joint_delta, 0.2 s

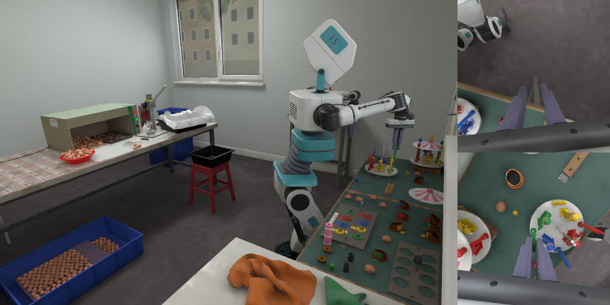R joints 101 -5 -110 54 -69 81 153, 534 37 912, -1 -1 -100, -99 13 1, 8. L joints 92 71 -90 114 -89 91 -147, 400 339 911, 0 0 -100, 17 98 0, 29. Torso joints 335. Base. Camera -402 -1484 1448, -1 95 -33, 100 0 -4

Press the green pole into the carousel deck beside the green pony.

R475496489500488473508492 L500501500500500499499500 B500500500
